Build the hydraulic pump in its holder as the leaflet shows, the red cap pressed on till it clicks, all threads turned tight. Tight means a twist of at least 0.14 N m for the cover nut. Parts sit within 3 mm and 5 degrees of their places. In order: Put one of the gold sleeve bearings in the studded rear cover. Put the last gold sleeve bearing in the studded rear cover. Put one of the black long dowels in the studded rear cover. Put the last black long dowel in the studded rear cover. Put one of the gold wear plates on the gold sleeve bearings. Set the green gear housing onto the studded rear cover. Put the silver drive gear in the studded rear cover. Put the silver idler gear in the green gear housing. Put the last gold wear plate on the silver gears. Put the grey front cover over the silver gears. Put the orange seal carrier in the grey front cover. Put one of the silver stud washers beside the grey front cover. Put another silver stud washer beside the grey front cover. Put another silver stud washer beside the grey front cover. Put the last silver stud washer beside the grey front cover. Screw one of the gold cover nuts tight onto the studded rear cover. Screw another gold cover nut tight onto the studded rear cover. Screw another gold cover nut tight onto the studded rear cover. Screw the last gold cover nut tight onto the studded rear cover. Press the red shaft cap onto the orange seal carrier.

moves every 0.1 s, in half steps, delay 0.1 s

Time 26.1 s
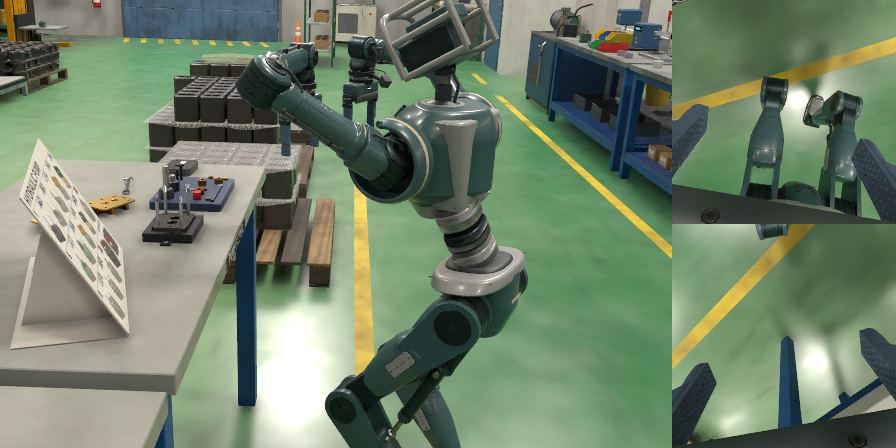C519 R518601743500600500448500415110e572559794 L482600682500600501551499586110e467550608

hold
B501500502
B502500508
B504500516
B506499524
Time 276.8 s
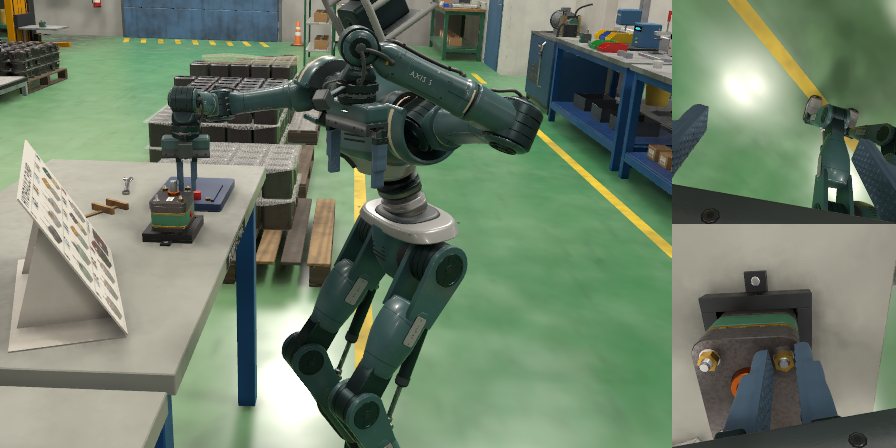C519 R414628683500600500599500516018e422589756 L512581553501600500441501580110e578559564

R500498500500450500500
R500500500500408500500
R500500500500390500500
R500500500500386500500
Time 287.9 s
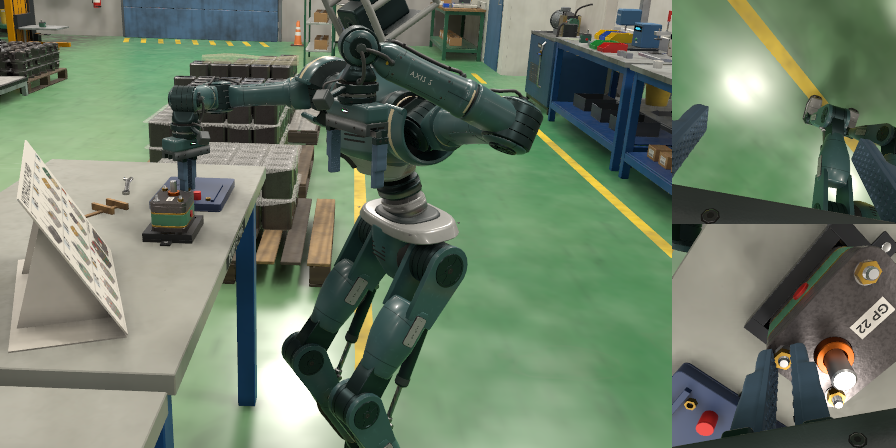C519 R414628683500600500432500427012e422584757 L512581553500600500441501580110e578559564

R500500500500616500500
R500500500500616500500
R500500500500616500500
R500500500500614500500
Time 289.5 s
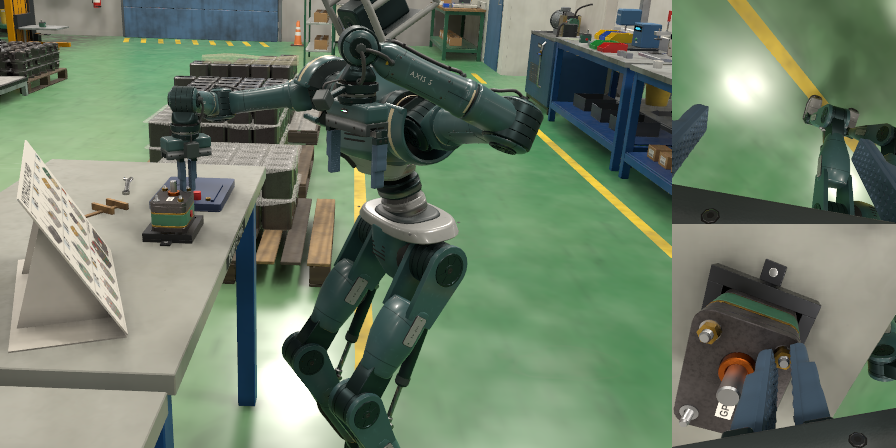C519 R414628683500600500590500544012e422589756 L512581553501600500441501580110e578558564

hold
R500500500500504500500
hold
hold
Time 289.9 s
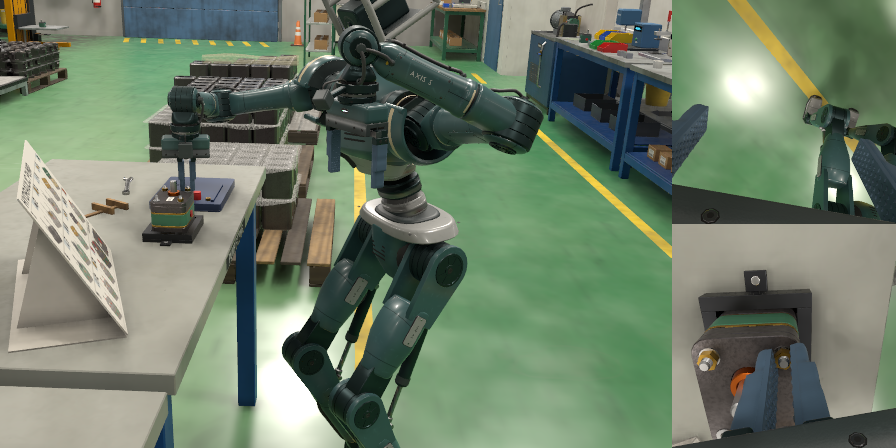C519 R414628683500600500599500516012e423589756 L512581553500600500441501580110e578558564

R500500500500500500510
R500500500500500500506
hold
hold
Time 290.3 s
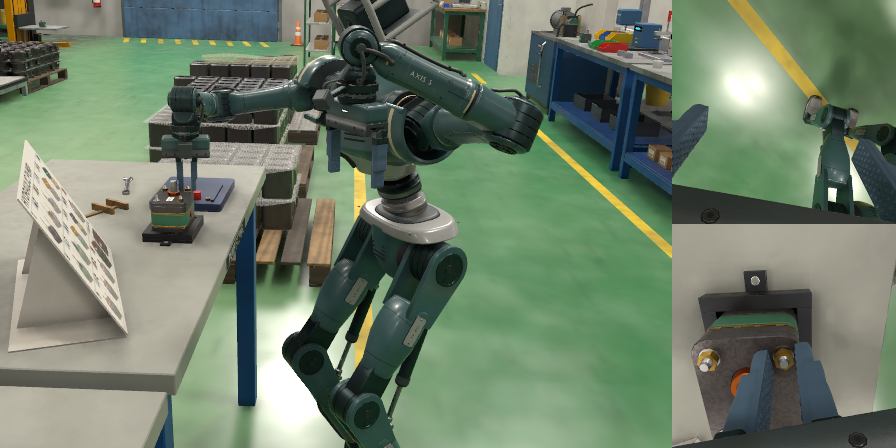C519 R414628683500600500599500516018e423589756 L512581553500600500441501580110e578558564

R500500500500492500500
R500500500500450500500
R500500500500408500500
R500500500500390500500
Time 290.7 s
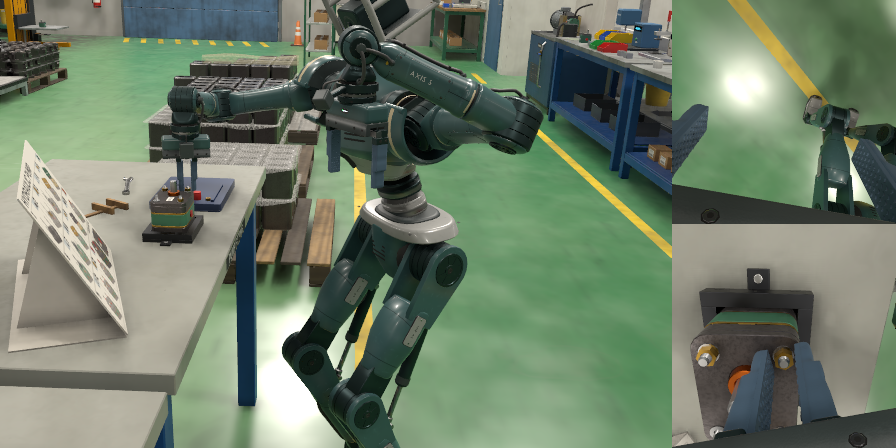C519 R414628683500600500595500531018e423589756 L512581553501600500441501580110e578558564

R500500500500386500500
R498500501500384500500e498488501
R498500501500384500500
R500500500500384500500
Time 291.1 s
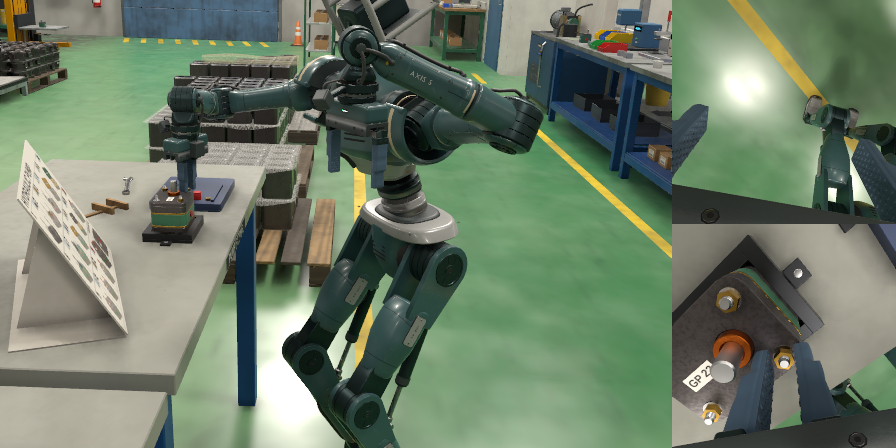C519 R414628683500600500539500592018e422588756 L512581553501600500441501580110e578558564

R500500500500384500500
R500500500500386500500
R500500500500384500500
R500500500500386500500
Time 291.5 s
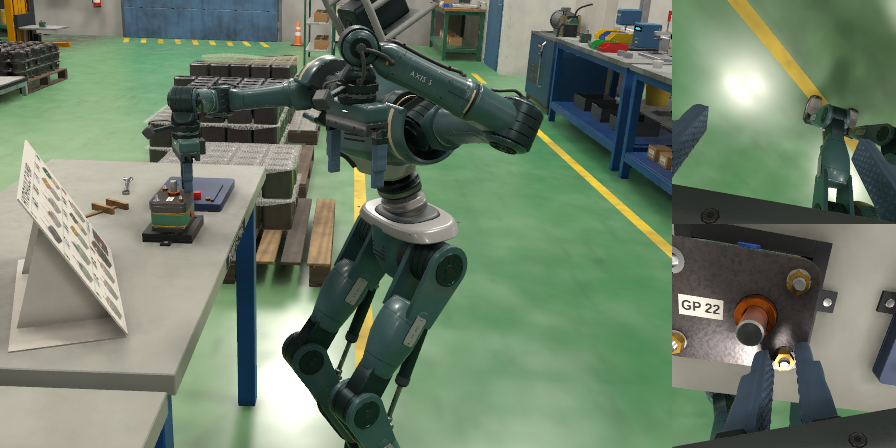C519 R413628683500600500454500589018e422586756 L512581553500600500441501580110e578558564

R500500500500384500500
R500500500500386500500
R500500500500384500500e499488503
R501500502499386498500
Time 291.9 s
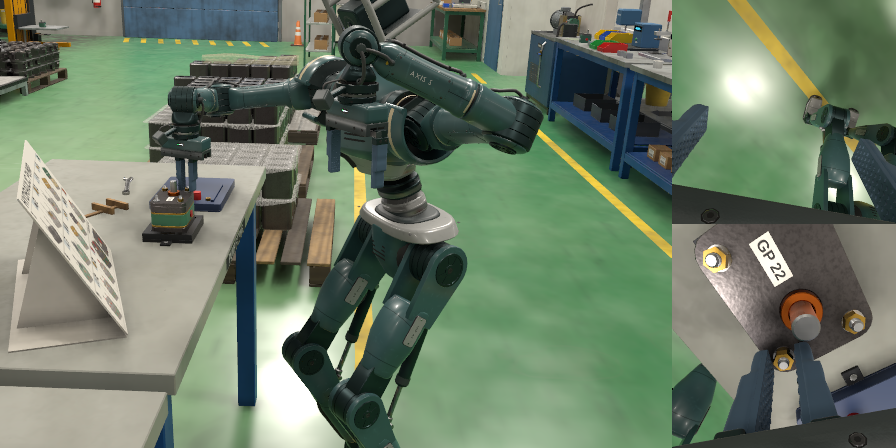C519 R413628683500600500402499522018e422585757 L512581553500600500441501580110e578558564

R500500500499384498500
R500500500500384500500
R500500500500386500500
R500500500500386500500
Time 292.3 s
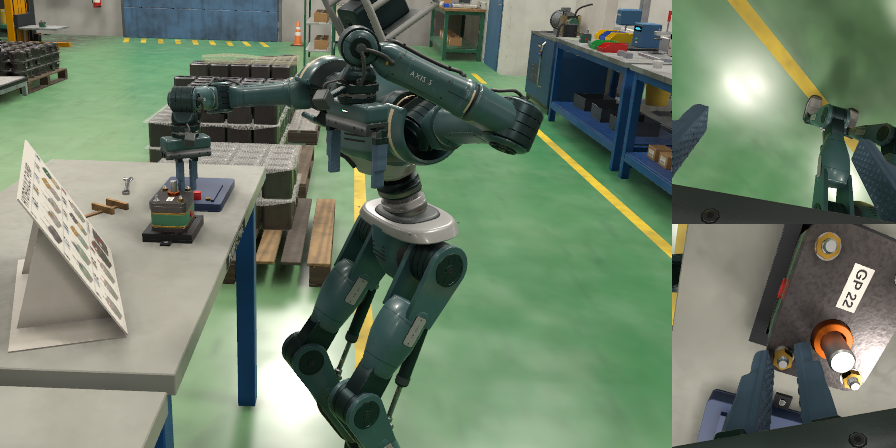C519 R414628683500600500421500439018e422584757 L512581553501600500441501580110e578559564

R500500500500384500500
R500500500500386500500
R500500500500386500500
R500500500500384500500
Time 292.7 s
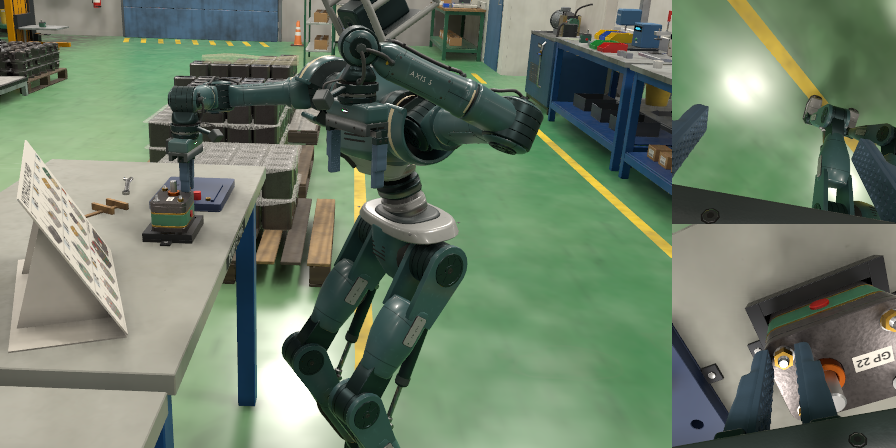C519 R414628683500600500495500400018e422583757 L512581553500600500441501580110e578559564

R500500500500392500500
R500500500500432500500e499488503
hold
hold
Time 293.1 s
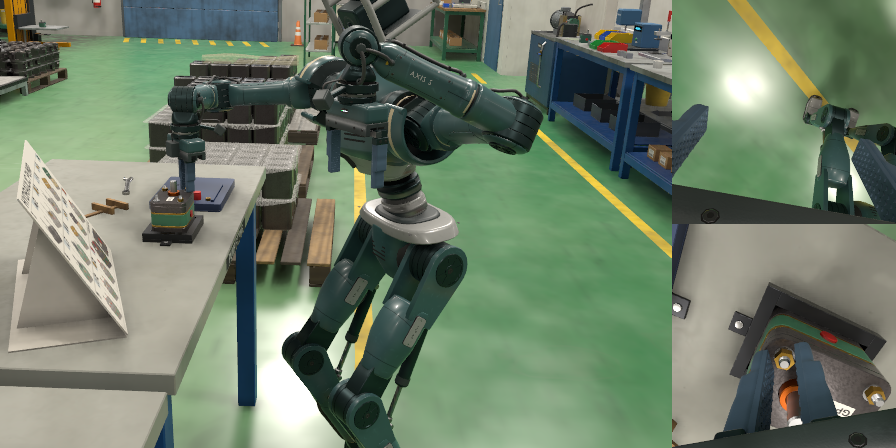C519 R414628683500600500563500422018e422582758 L512581553501600500441501580110e578559564

hold
R500500500500500500482
hold
hold
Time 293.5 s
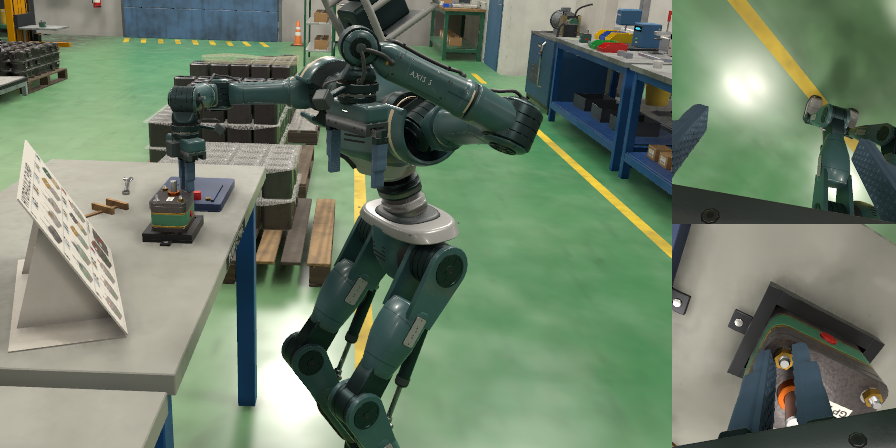C519 R414628683500600500564500423013e422582758 L512581553500600500441501580110e578559564

hold
R500500500502508499500
R500500500502548499500
R500500500500592500500
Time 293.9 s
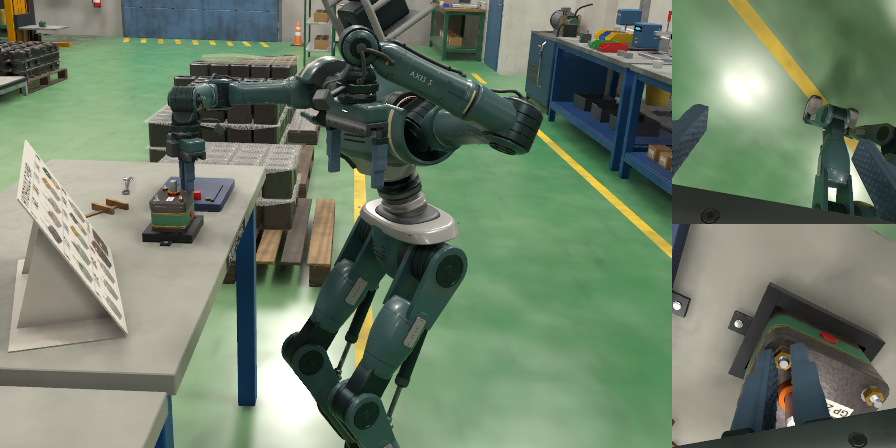C519 R414628683500600500558500419012e422582757 L512581553500600500441501580110e578559564

R500500500500612500500
R500500500500616500500
R500500500500616500500
R500500500500614500500
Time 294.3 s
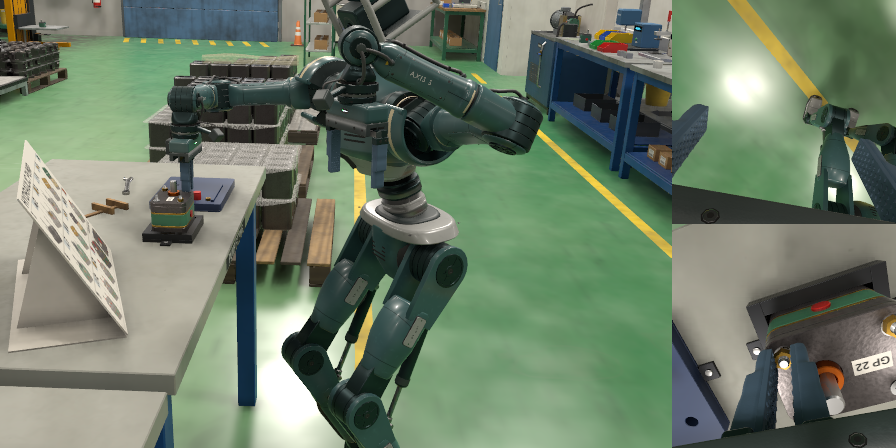C519 R414628683500600500479500402012e422583757 L512581553500600500441501580110e578559564

R500500500500616500500
R500500500500614500500
R500500500500614500500
R500500500501616502500
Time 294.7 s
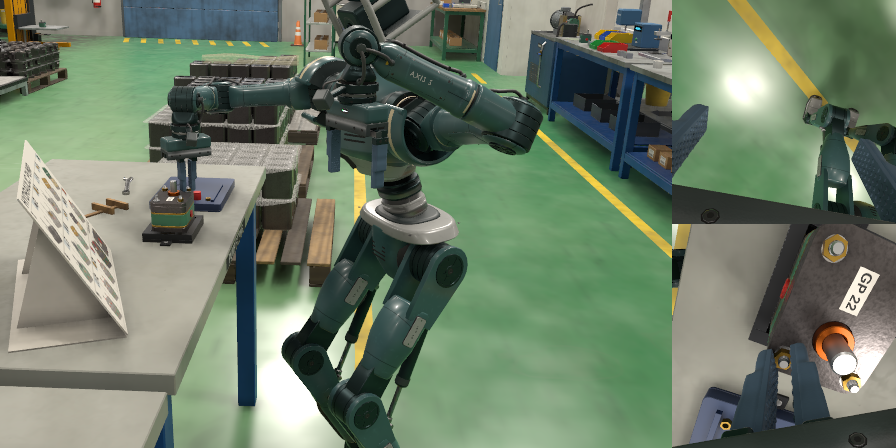C519 R414628683500600500411500454012e422584757 L512581553500600500441501580110e578559564

R500500500501614502500
R500500500500614500500
R499500498500616500500
R499500498500616500500
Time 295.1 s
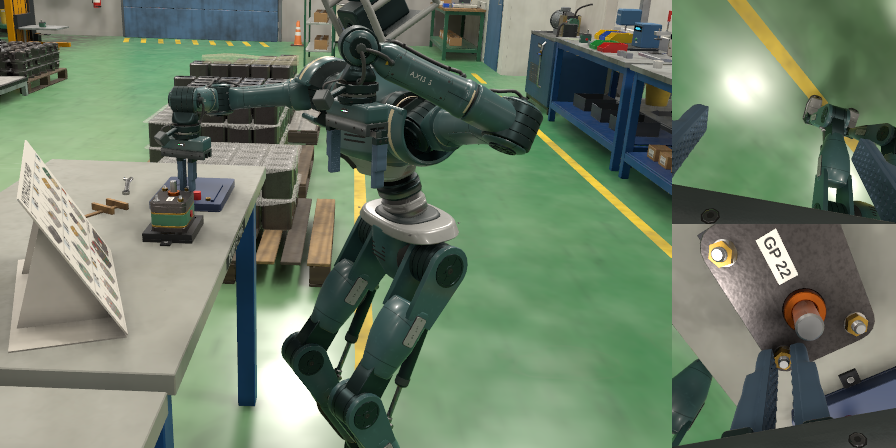C519 R414628683500600500407500538012e422585757 L512581553500600500441501580110e578559564

R500500500500616500500
R498500501500614500500
R498500501500614500500
R498500501500616500500
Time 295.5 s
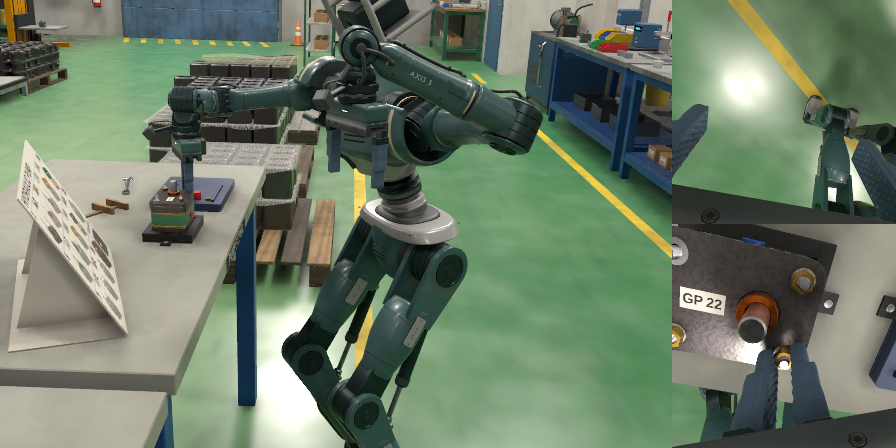C519 R414628683500600500469500595012e422587757 L512581553500600500441501580110e578559564

R498500501500616500500e501498502
R498500501500616500500
R498500501500616500500
R498500501500614500500
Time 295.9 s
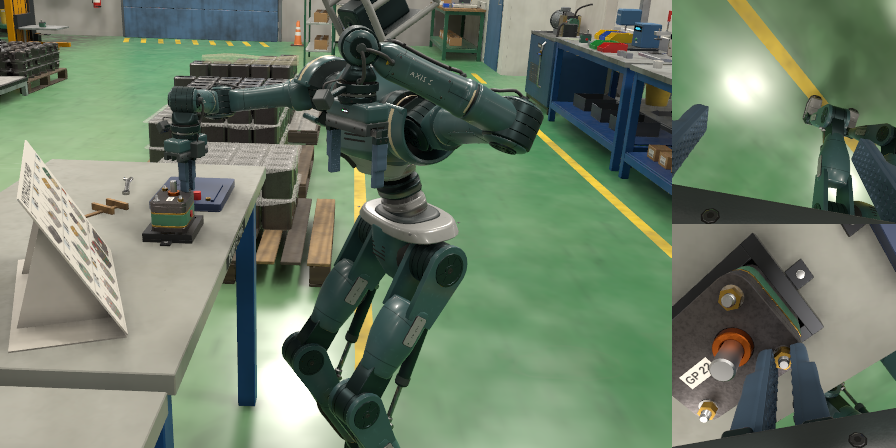C519 R414628683500600500553500585012e422587757 L512581553500600500441500580110e578558564

R498500501500616500500
R498500501500608500500
R498500501500568500500
hold
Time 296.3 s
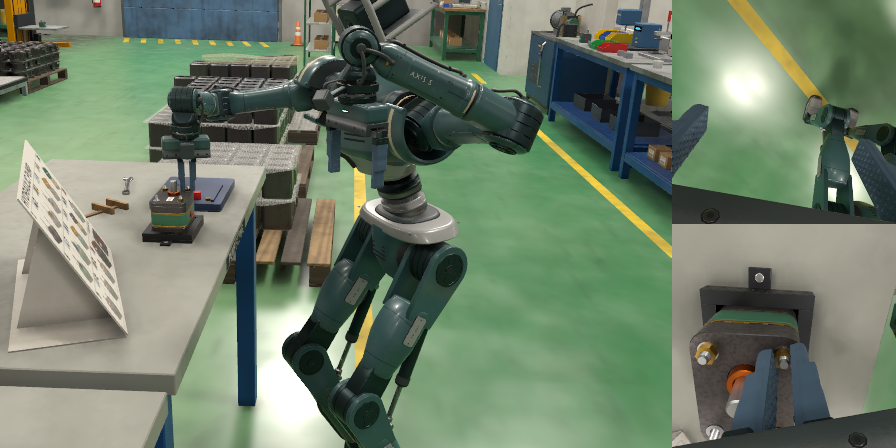C519 R414629683500600500598500520012e423589756 L512581553500600500441500580110e578559564

hold
hold
R500500500500500500510
R500500500500500500506
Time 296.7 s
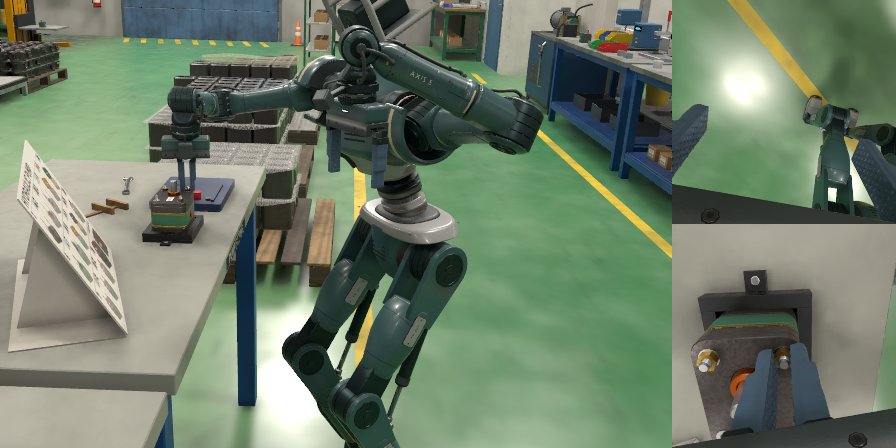C519 R414629683500600500599500516014e423589756 L512581553500600500441500580110e578559564

R500500500
hold
R500500500500474500500
R500500500500428500500
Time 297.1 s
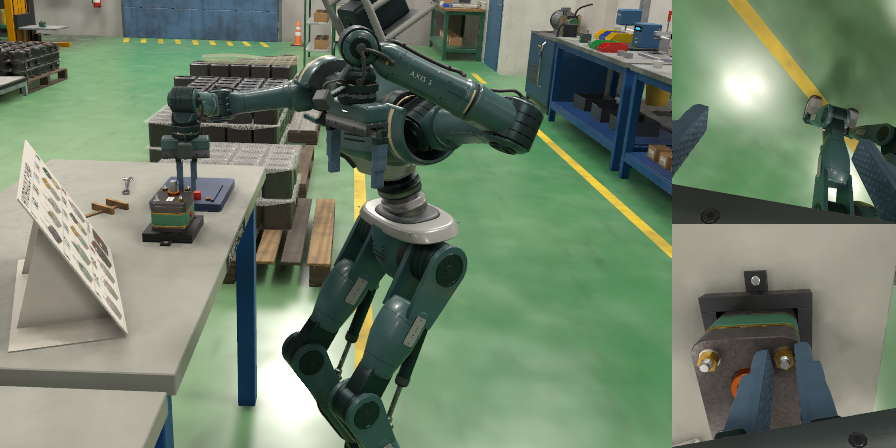C519 R414629683500600500598500518018e423589756 L512581553500600500441501580110e578559564

R500500500500394500500
R500500500500386500500
R500500500500386500500
R500500500501386502500
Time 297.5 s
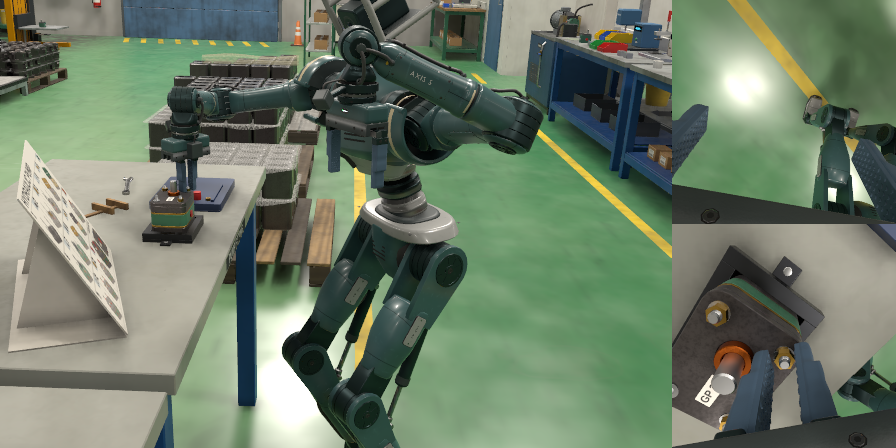C519 R414629683500600500557500582018e422588756 L512581553500600500441501580110e578559564

R500500500501386502500
R500500500500384500500
R500500500500384500500e499488503
R500500500500386500500
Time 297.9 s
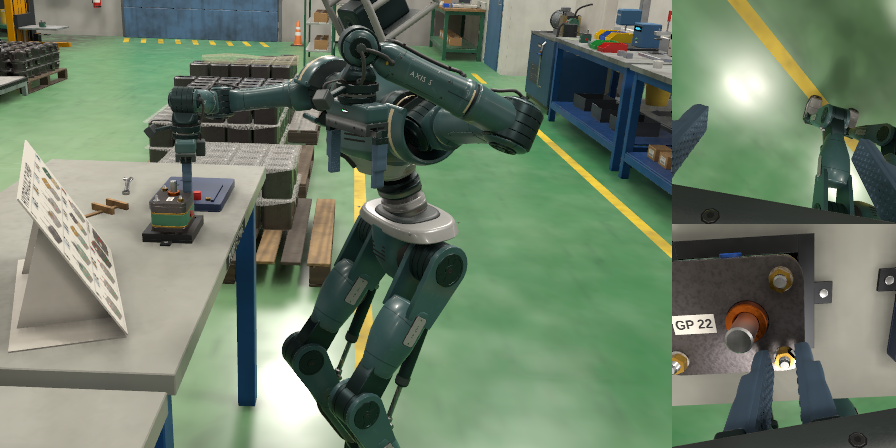C519 R414629683500600500474500597018e422587756 L512581553501600500441501580110e578559564

R501500502500386500500
R500500500500386500500
R500500500500384500500
R500500500500384500500
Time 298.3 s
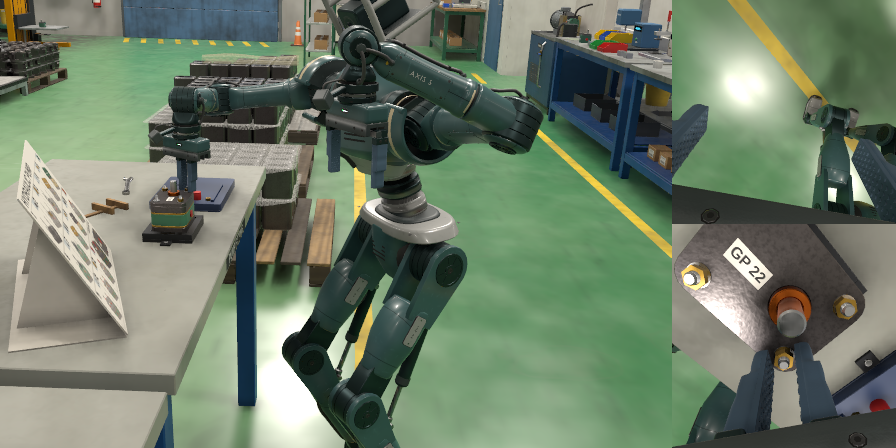C519 R414628683499600500409499542018e422585757 L512581553500600500441501580110e578558564

R500500500500386500500
R500500500502384499500
R500500500502384499500
R500500500500384500500
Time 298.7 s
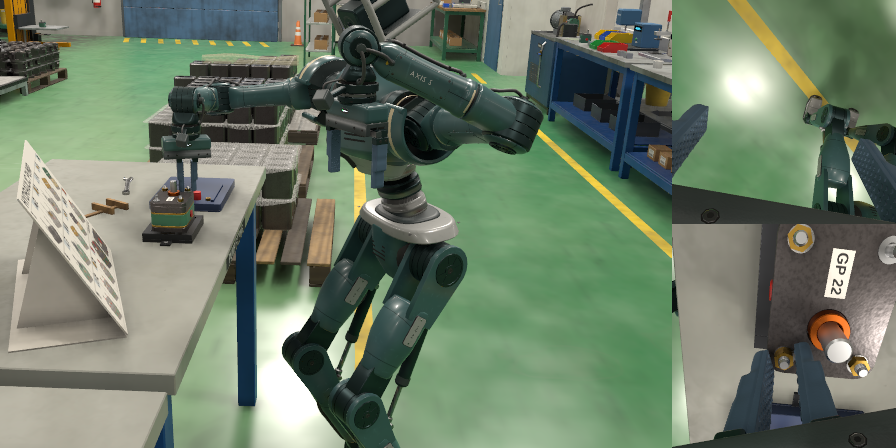C519 R414629683500600500409500458018e422585757 L512581553500600500441501580110e578558564

R500500500499384498500e499490504
R500500500500384500500
R500500500500384500500
R500498500500386500500
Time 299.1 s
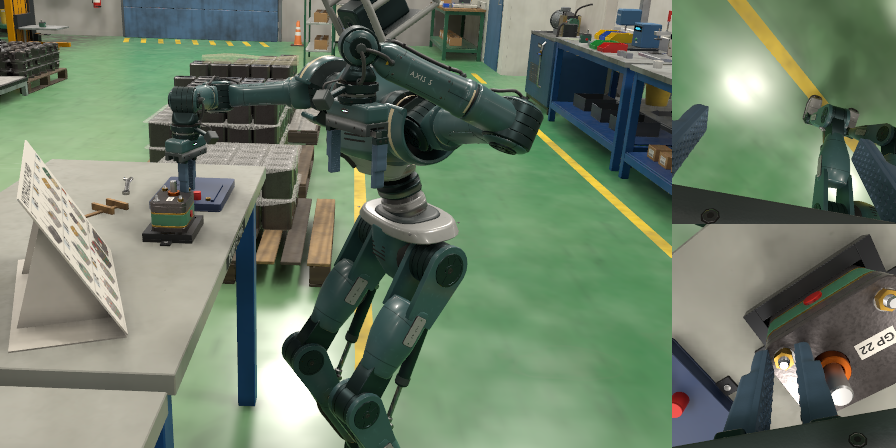C519 R414629683500600500474500403018e422583757 L512581553501600500441501580110e578559564

R500500500500386500500
R500500500500386500500
R500500500500412500500
R500500500500456500500
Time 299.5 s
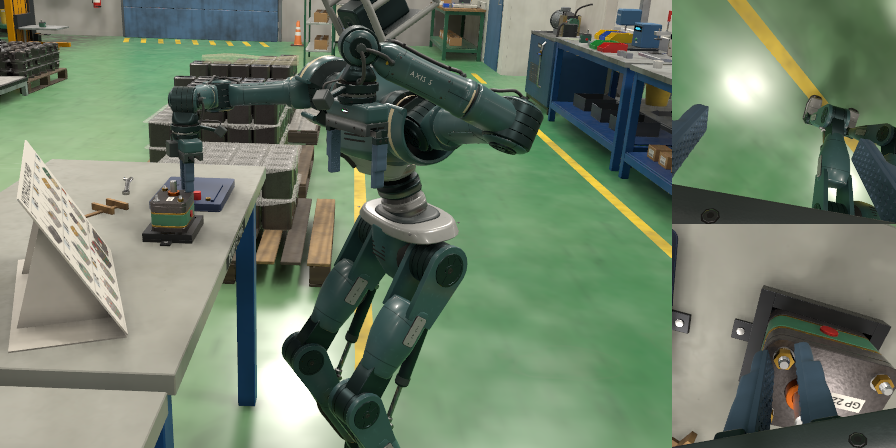C519 R414628683500600500555500416018e422583758 L512581553500600500441501580110e578559564

hold
hold
R500500500502502499482
hold
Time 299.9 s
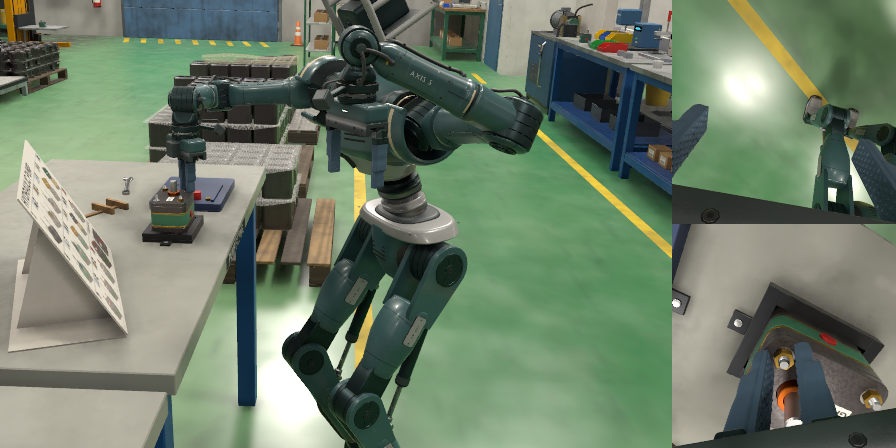C519 R414628683500600500564500423018e422583758 L512581553500600500441501580110e578559564

R500500500500500500500
hold
R500500500500508500500
R500500500500548500500
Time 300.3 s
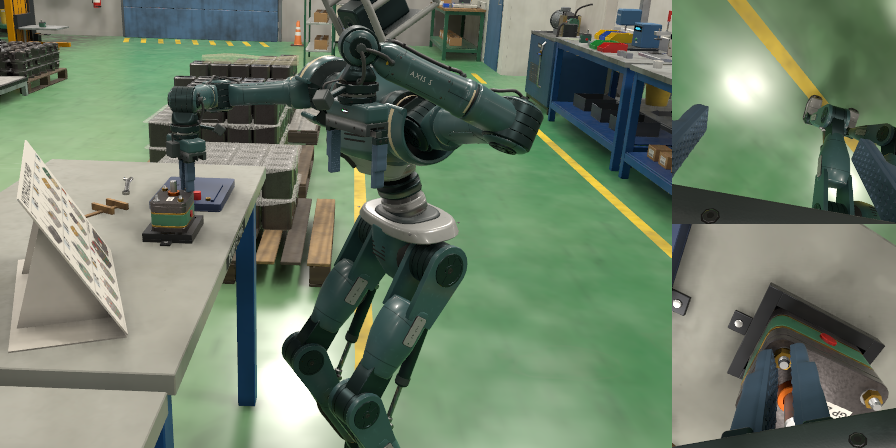C519 R414628683500600500563500422012e422583757 L512581553500600500441501580110e578559564

R500500500500590500500
R500500500500608500500
R500500500500614500500e500498500
R500500500500614500500
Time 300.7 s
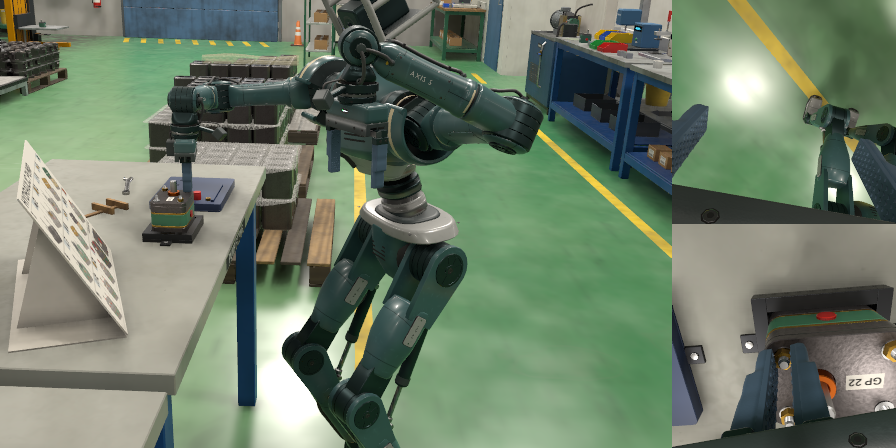C519 R414628683500600500502500400012e422583757 L512581553501600500441501580110e578559564

R500500500500614500500
R500500500500612500500
R500500500501612502500
R500500500501614502500
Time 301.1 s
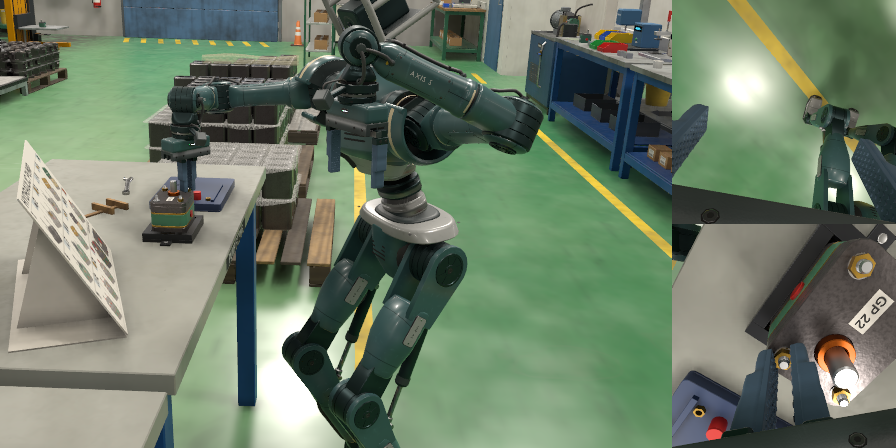C519 R414629683500600500426500433012e422584757 L512581553500600500441501580110e578558564

R500500500500614500500
R500500500500614500500
R500500500500614500500
R500500500500612500500
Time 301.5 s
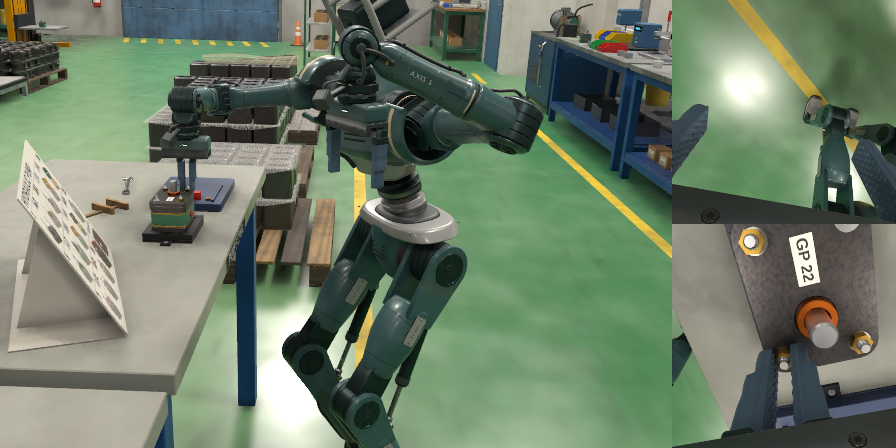C519 R414629683500600500401500514012e422585757 L512581553501600500441501580110e578558564

R500500500500612500500
R500500500501614502500e499498498
R500500500501612502500
R500500500500612500500
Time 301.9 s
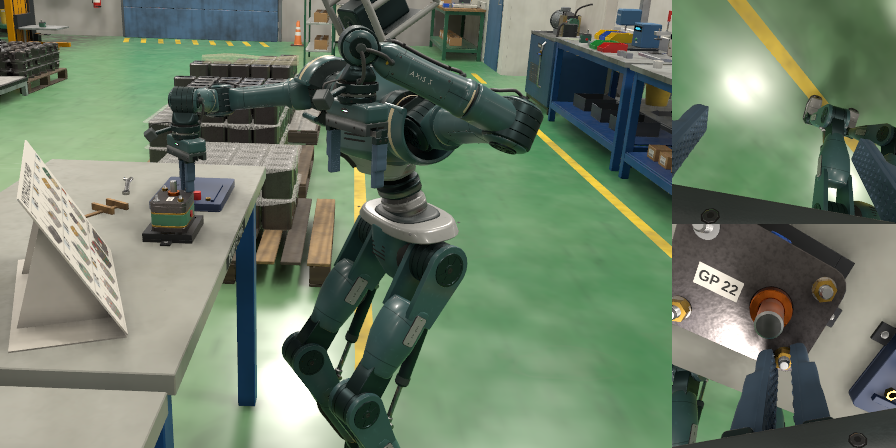C519 R414629683500600500445500584012e422586757 L511581553501600500441501580110e578558564

R500500500500612500500
R500500500500612500500
R500500500500614500500
R500500500500614500500
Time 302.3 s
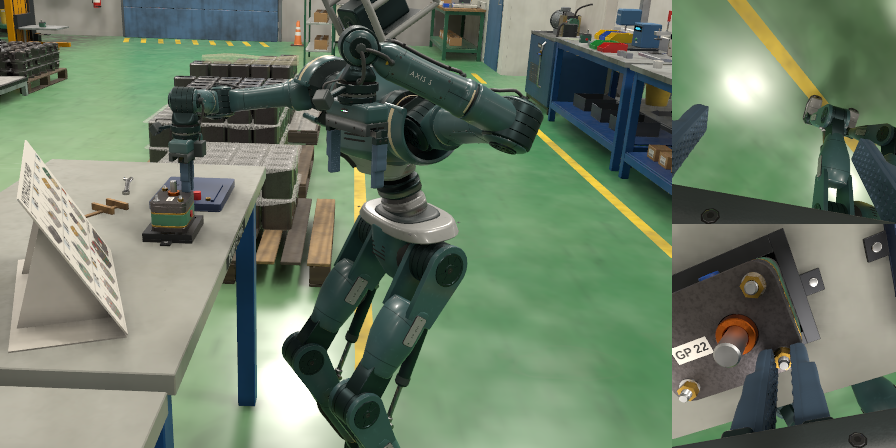C519 R414629683500600500527500596012e422587757 L512581553501600500441501580110e578558564

R500500500500604500500
R500500500500568500500
hold
hold
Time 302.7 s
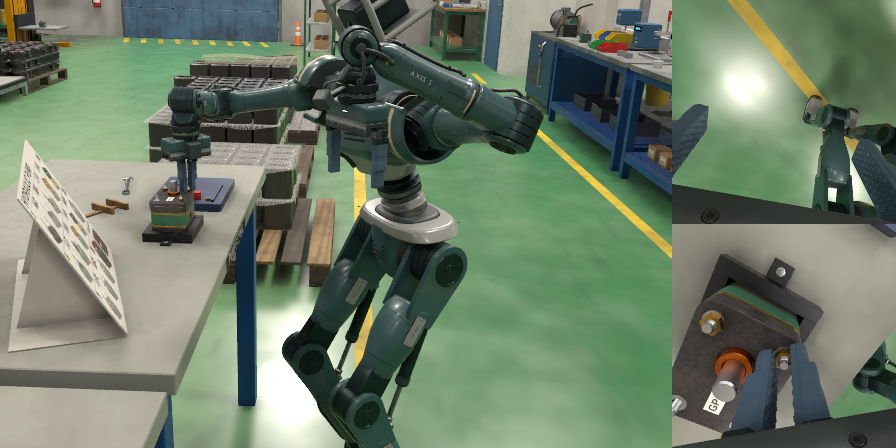C519 R414629683500600500576500565012e422588756 L512581553501600500441501580110e578558564

hold
R500500500500504500510
R500500500500502500506
hold
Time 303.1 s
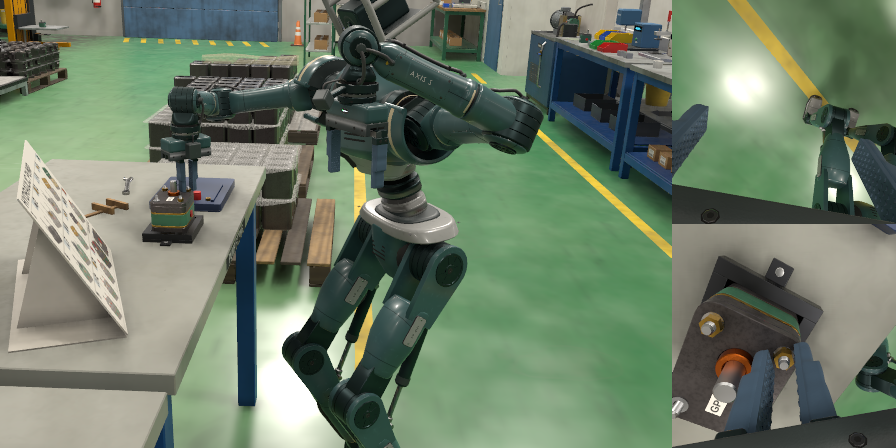C519 R414629683500600500577500563021e422589756 L512581553500600500441501580110e578558564

hold
hold
hold
hold
hold
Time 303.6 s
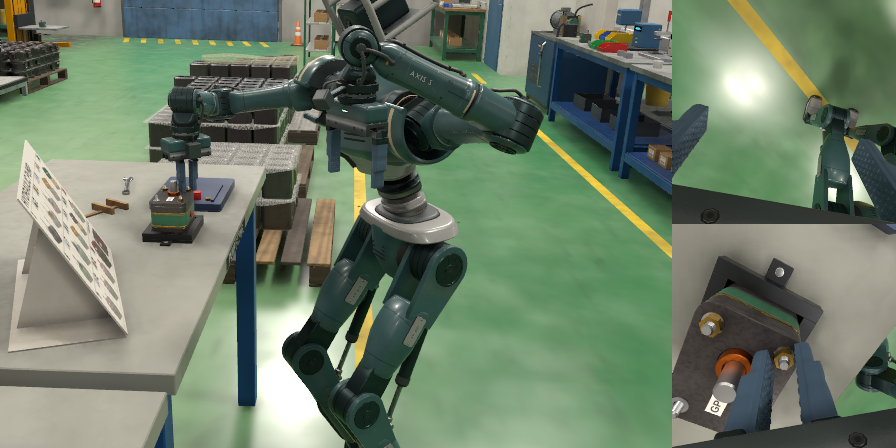C519 R414629683500600500577500564018e422589756 L512581553500600500441501580110e578558564

hold
R500486500
R499472504500498500500
R502462516500490500500e498468513
R502464531500480500500e503458533
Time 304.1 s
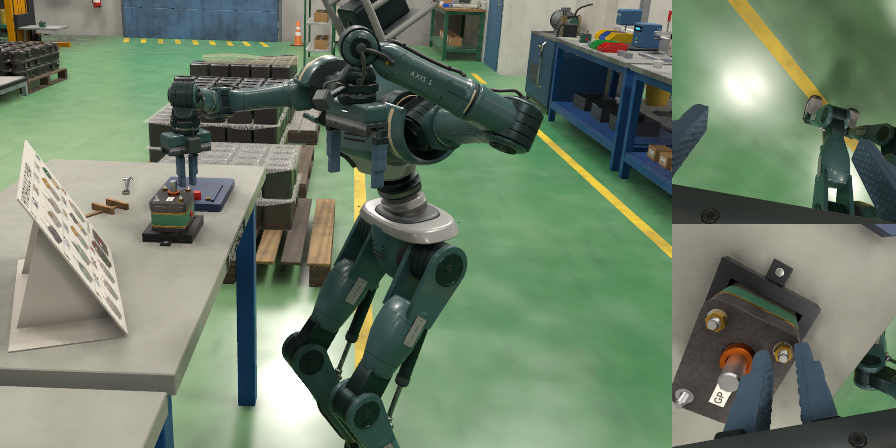C519 R414625684500600500576500565018e422587756 L512581553501600500441501580110e578558564

R505484549500468500500
R508510565500458500500
R508538582500448500500
R509558592499442498500
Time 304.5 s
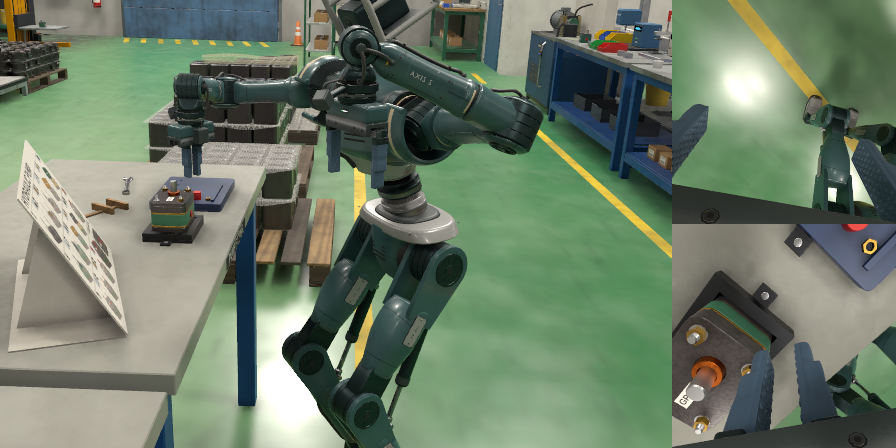C519 R415623696500600500556500583018e425582767 L512581553500600500441500580110e578558564

R511564592501442497500
R510560583500446500500
R507550568500454500500
R506538553500464500500
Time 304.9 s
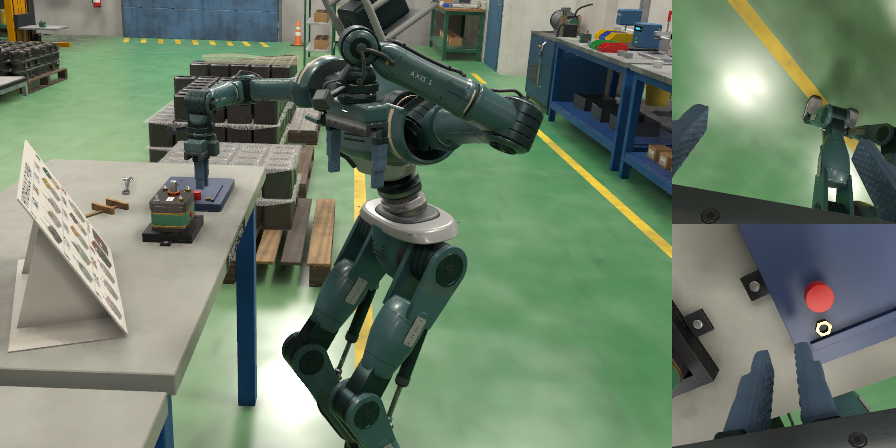C519 R417637715500600500517500599018e437582786 L512581553500600500441500580110e578558564

R504524535500476500500
R501514521500486500500
R501508510
hold
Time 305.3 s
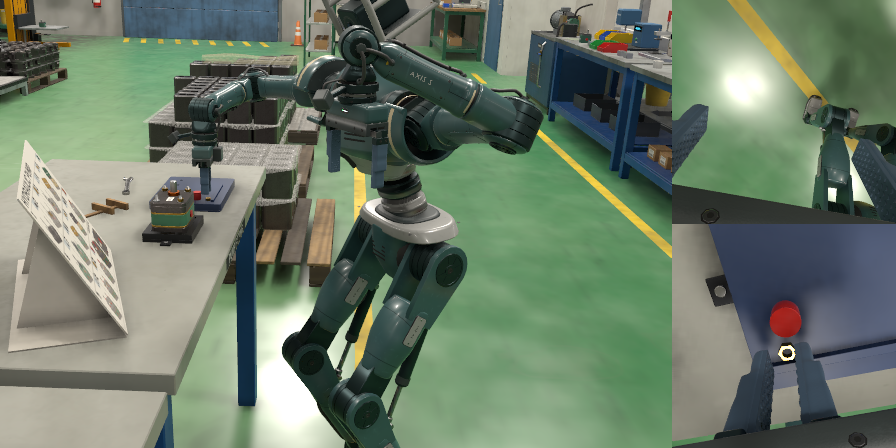C519 R418642722500600500501500600018e443580793 L512581553500600500441500580110e578558564

hold
hold
R497504499
R497508499
R500514500
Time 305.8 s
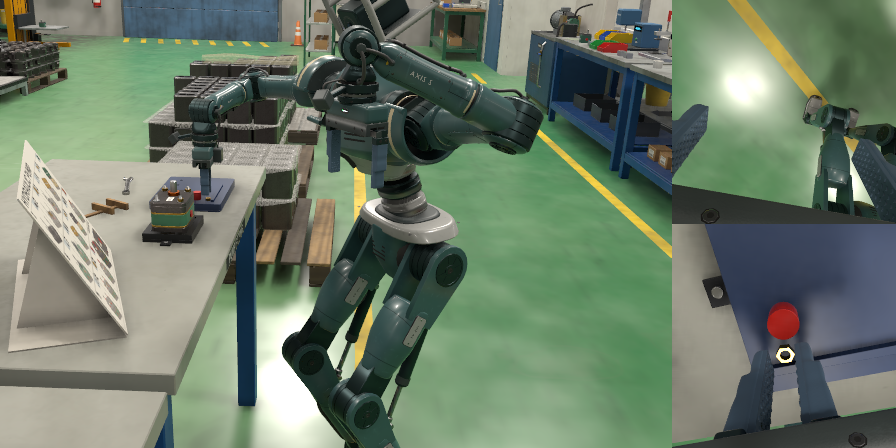C519 R418642722500600500501500600018e444580793 L512581553500600500441501580110e578558564

R500520500
R499518498
R500512500
hold
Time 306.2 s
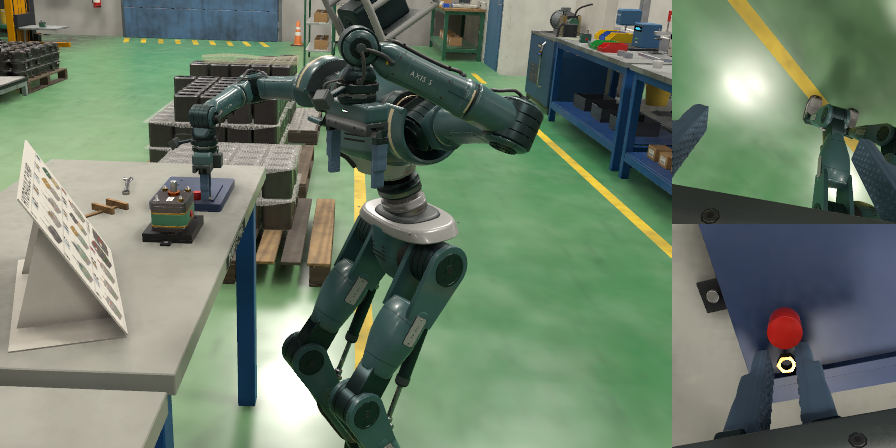C519 R418646722500600500501500600018e443581792 L512581553501600500441501580110e578558564

hold
R500500500500498500482
hold
R499500498500500500500
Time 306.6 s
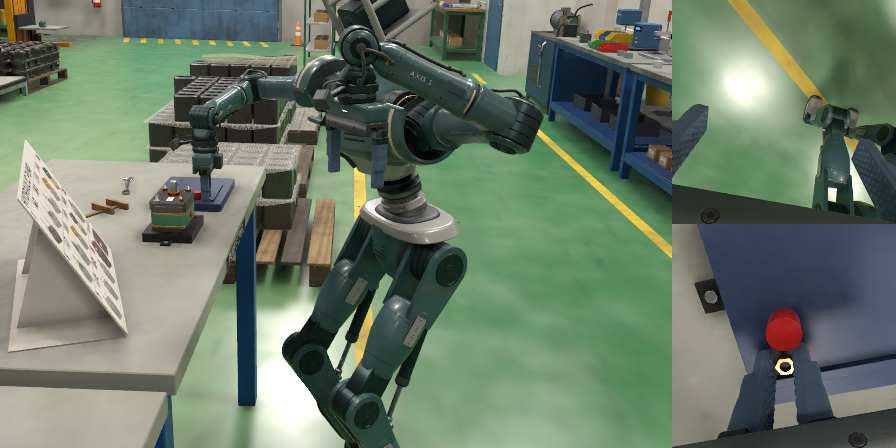C519 R418646722500600500500500600014e443582792 L512581553500600500441501580110e578558564

hold
hold
hold
R500484500
R500466500500498500500
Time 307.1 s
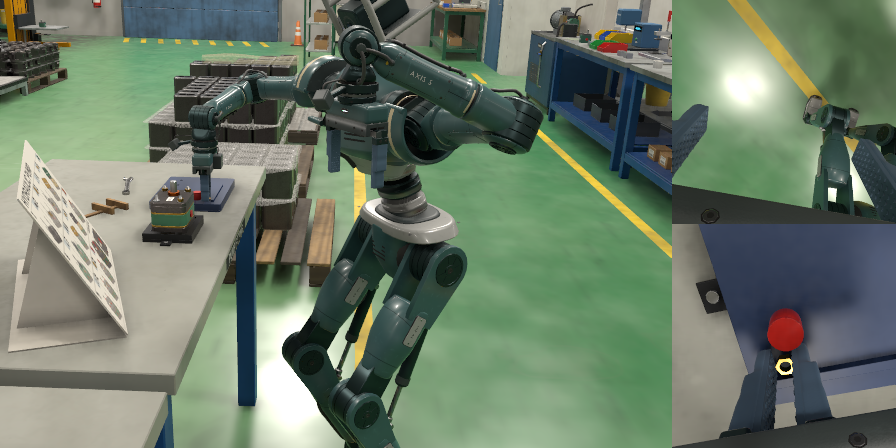C519 R418646722500600500500500600014e443582792 L512581553500600500441501580110e578558564

R499444496500488500500
R496430489500476500500
R492430477500458500500
R491444469502440499500
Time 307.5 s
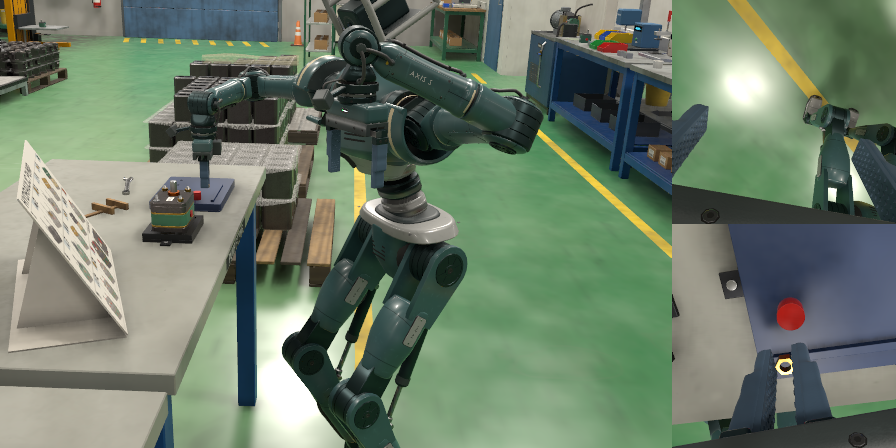C519 R417635721500600500491500600014e443580792 L512581553500600500441501580110e578558564

R488460460500422500500e465498461
R485474452500410500500
R484482448500402500500
R484484448500398500500
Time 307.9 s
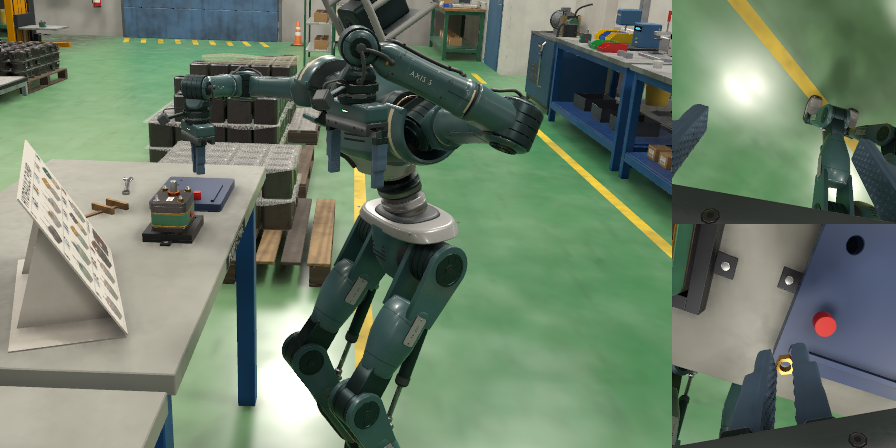C519 R415625712500600500439500579014e435580784 L512581553501600500441501580110e578558564

R484484448498398501500
R484484448498398501500
R483484447500398500500e472492451
R483484447500398500500e474490450
